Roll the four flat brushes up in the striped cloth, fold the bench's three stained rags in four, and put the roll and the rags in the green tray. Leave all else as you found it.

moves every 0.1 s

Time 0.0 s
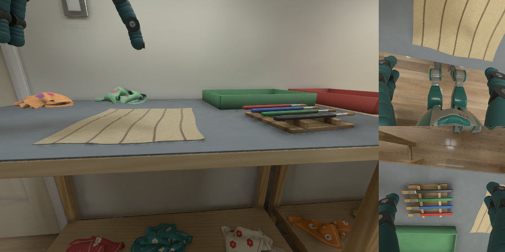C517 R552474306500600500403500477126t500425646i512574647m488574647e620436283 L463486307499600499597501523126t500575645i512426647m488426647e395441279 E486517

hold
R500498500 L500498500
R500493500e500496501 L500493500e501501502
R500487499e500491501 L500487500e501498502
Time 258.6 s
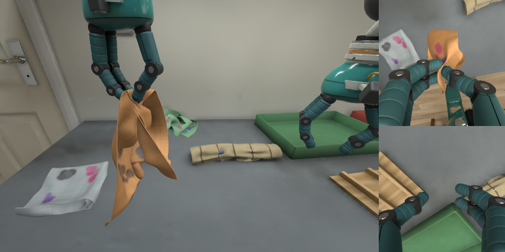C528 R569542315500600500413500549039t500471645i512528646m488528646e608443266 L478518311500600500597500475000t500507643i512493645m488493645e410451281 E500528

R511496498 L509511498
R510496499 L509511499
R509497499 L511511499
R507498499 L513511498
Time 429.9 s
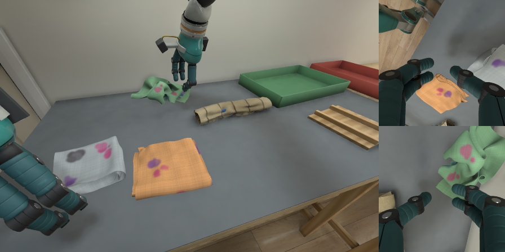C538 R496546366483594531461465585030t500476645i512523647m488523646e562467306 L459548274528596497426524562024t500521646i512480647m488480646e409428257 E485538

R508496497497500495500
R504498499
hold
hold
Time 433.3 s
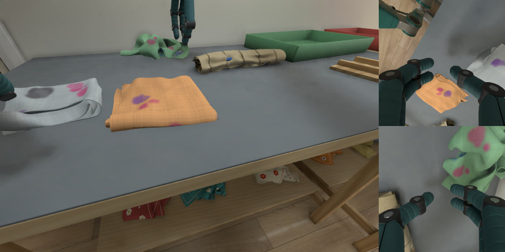C538 R496518373494598517470482594025t500479645i512521646m488521646e562449323 L458512278528596497426523563024t500521646i512480647m488480646e396403252 E485538

R496522510492509497500i500501500
R496516508495506498500
R498511506497502499500
R499507505498500500500
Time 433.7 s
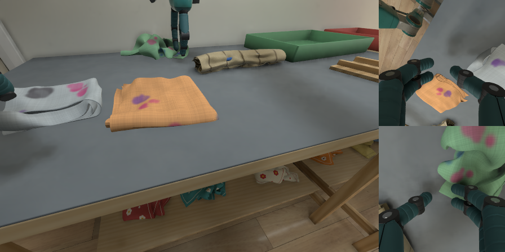C538 R494525376498600508478492597028t500477645i512522647m488522646e552455324 L458512278528596497426523563024t500521646i512480647m488480646e396403252 E485538

R499507505
R498504507499500499500
R498502509
R497501511
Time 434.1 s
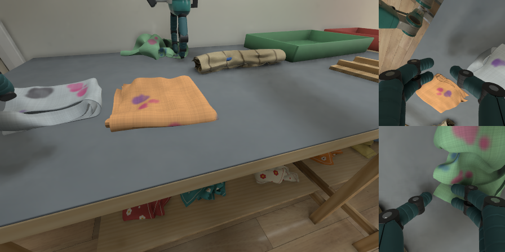C538 R494527379499600506478494597028t500477645i512522646m488522646e547457324 L458512278528596497426523563024t500521646i512480647m488480646e396403252 E485538

R498501511
R498501511
R498500510
R498500506
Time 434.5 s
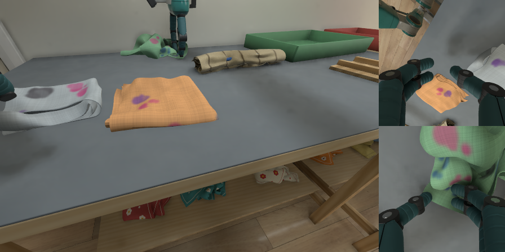C538 R493527383499600506478494597028t500477645i512521646m488522646e540459323 L458512278528596497426523563024t500521646i512480647m488480646e396403252 E485538

R499500502
hold
hold
R501501501500505500500
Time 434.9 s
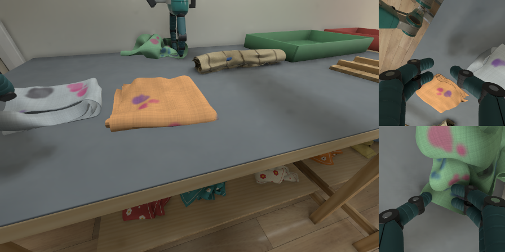C538 R493527384499600506478494597028t500477645i512521646m488522646e539460322 L458512278528596497426523563024t500521646i512480647m488480646e396403252 E485538

R502501502500511500500
R503501503499513500500
R503502503499512500500
R501503501499507500500
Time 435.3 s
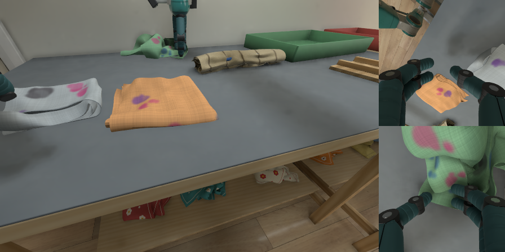C538 R494528385500600505495495600028t500477645i512521646m488522646e537460322 L458512278528596497426523563024t500521646i512480647m488480646e396403252 E485538

R501503500
R500503500499500500500
R500504501t500502500i500499500m500499500
R500504501500500500500t500506499i500495499m500495499
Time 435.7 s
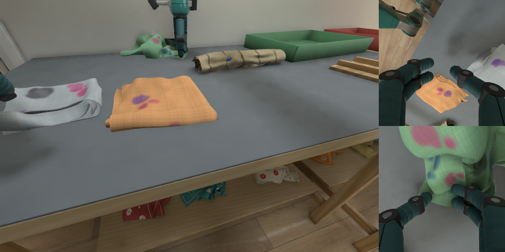C538 R494528385500600504497496600028t500477645i512521646m488522646e535461321 L458512278528596497426523563024t500521646i512480647m488480646e396403253 E485538

R500503501501500500500t500514496i500489497m500490497 L500500500
Rt500521492i500484495m500484495
R501503502502500500500t500519492i500486495m500486495
R500501501t500513495i500489496m500489497
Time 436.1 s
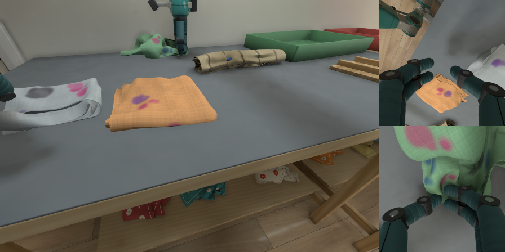C538 R494529385500600505497495600000t500494639i512508643m488508642e537462322 L458512278528596497426523563024t500521646i512480647m488480646e396403252 E485538

Rt500505500i500494499
R500500501501500500500t500499502i500498501m500499501
R500500501502500500500t500498503i500499502m500500502
Rt500497502i500500501m500502502
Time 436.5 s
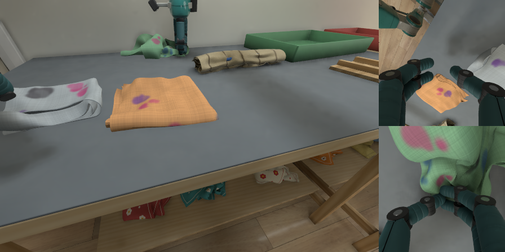C538 R494529386500600507497493600000t500496640i512505643m488505643e538461322 L458511278528596497426523563024t500521646i512480647m488480646e396403252 E485538

R500500501501500500500t500497503
R500500501502500500500i500501501m500502501
R500500500502500500500m500501501
R500501500502500500500t500501500i500499500m500499500
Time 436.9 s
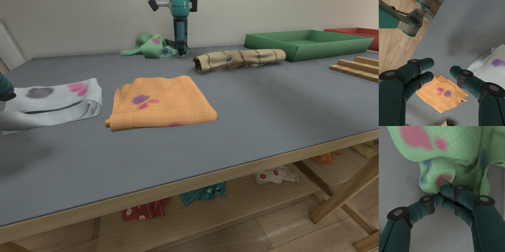C538 R494529386500600510497490599000t500494642i512505644m488507644e540461323 L458511278528596497426523563024t500521646i512480647m488480646e396403252 E485538

R500501500502500500500t500503499i500497499m500497499
R500501500502500500500t500507497i500494498m500493498e506495501
R500501501502500500500t500509495i500492497m500492497
R500501501502500500500t500512494i500490496m500490496
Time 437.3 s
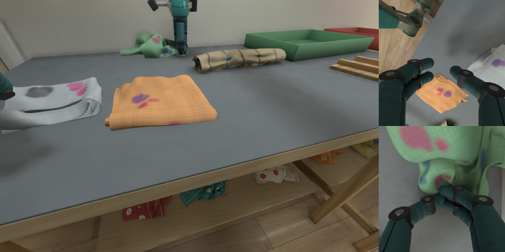C538 R494529386500599513497487599000t500496642i512503644m488503643e542459323 L458511278528596497426523563024t500521646i512480647m488480646e396403252 E485538

R500500500502500501500t500512494m500491496
Ri500490496
R500500500501500500500m500493497
R500497499t500511494
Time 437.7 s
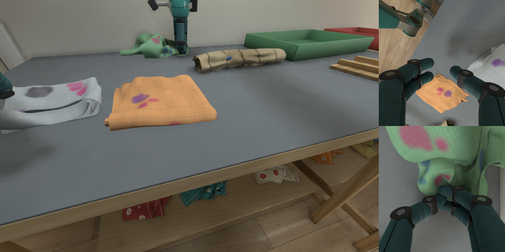C538 R494529386499599515497485599000t500498641i512503644m488501643e544458323 L458511278528596497426523563024t500521646i512480647m488480646e396403252 E485538

R501493498i500490495m500492496
R501490497i500489495m500492496
R501489497t500511494
R500490497
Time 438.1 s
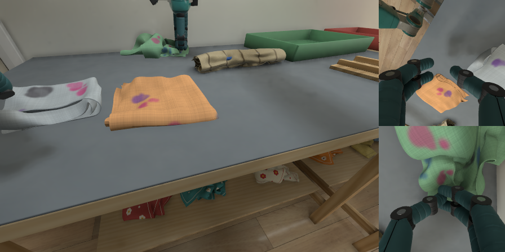C538 R494525385499599516497484599000t500499641i512502644m488501643e547456324 L458511278528596497426523563024t500521646i512480647m488480646e396403252 E485538

R501492497
R501495498
Rm500491496
Rt500506497i500494497m500496499
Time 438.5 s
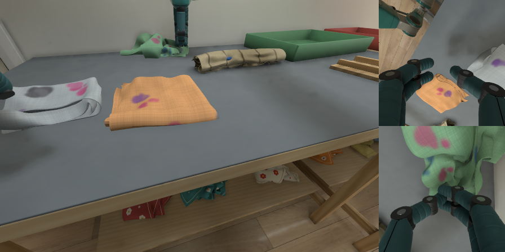C538 R494522385499599516497484599000t500498642i512503644m488501644e548454324 L458511278528596497426523563024t500521646i512480647m488480646e396403252 E485538

Rt500499500i500499500m500501501
Rt500496501i500502501m500504502
R500500502500502500500t500490502i500508502m500511503
R501500505501503500500t500478503i500520502m500522503
R501500506502504500500t500473503i500523502m500524503
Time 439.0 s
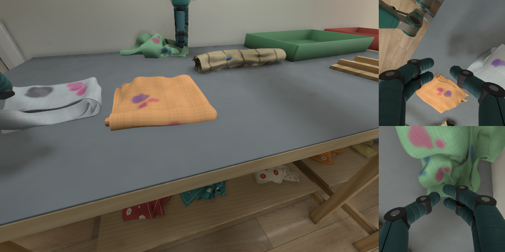C538 R495522386500599517500483599013t500484644i512514646m488514647e547454324 L458511278528596497426523563024t500521646i512480647m488480646e396403252 E485538

R502499505502505500500t500476502i500523501m500524501
R501499505502504500500t500486500m500515500
R501499506502504500500t500494500
R501500505502504500500
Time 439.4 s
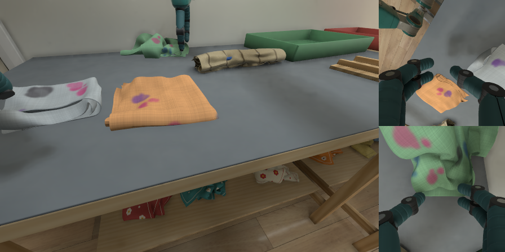C538 R495522388501598519507481598049t500466645i512532647m488532647e546455324 L458511278528596497426523563024t500521646i512480647m488480646e396403252 E485538

R501500505502504500500
R501500505502504499500
R501499506502504499500t500501500m500499499
R501499505502504500500
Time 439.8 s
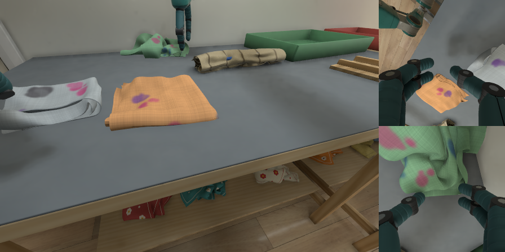C538 R496522391503597522513478597049t500466645i512532647m488532647e544455323 L458511278528596497426523563024t500521646i512480647m488480646e396403252 E485538

R501500505502504500500
R501503503
R500507501501501500500
R500508500
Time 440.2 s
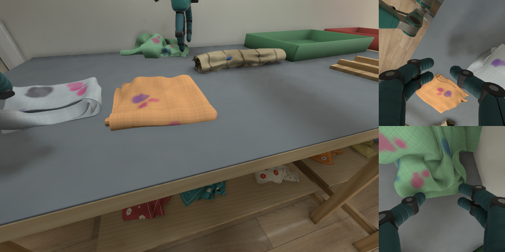C538 R496524392504597524516476596049t500467645i512532647m488532646e544456323 L458511278528596497426523563024t500521646i512480647m488480646e396403252 E485538

R501508500
R500508500
R500508500
R501505498499497500500
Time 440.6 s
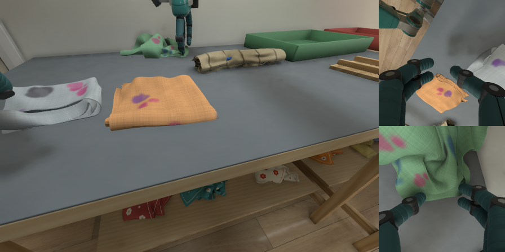C538 R496526392504597524515476596047t500468645i512532647m488532646e544457323 L458511278528596497426523563024t500521646i512480647m488480646e396403252 E485538

R502504496499494500500
R504504495500493500500t500498501
R505503495500493500500e512496502
R504503494499493499500t500495501e510497500
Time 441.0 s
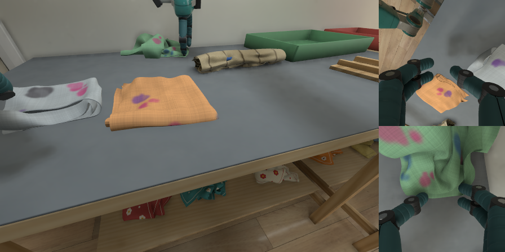C538 R497526390501597523506477597045t500470645i512532647m488532646e548456324 L459511278528596497426523563024t500521646i512480647m488480646e396403252 E485538

R504503495499493499500t500494502e509497500
R504503495500493500500t500494501
R504503494500493500500t500492502
R504504494499492499500
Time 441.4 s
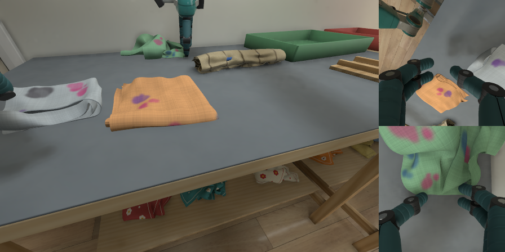C538 R498526387498597523495477597045t500470645i512532647m488532646e552455324 L458511278528596497426523563024t500521646i512480647m488480646e396403252 E485538

R504504494499492499500t500492501
R503503493499492500500t500492501
R503503493499491500500
R503503493500491499500t500493501
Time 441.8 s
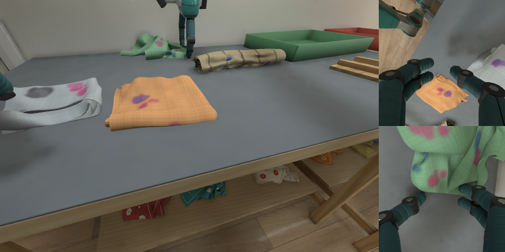C538 R499527385496598522483478596048t500467645i512533647m488532646e556455324 L458511278528596497426523563024t500521646i512480647m488480646e396403252 E485538

R503503493500491499500t500493501
R504503493499490500500
R504503493499490500500
R503504493499490499500
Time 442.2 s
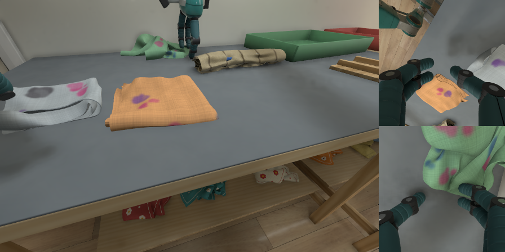C538 R500527382493598520470479593049t500466645i512533647m488532646e560454324 L458511278528596497426523563024t500521646i512480647m488480646e396403252 E485538

R503504493499491499500
R504504493499491500500
R504503493500491500500
R503503495500494499500
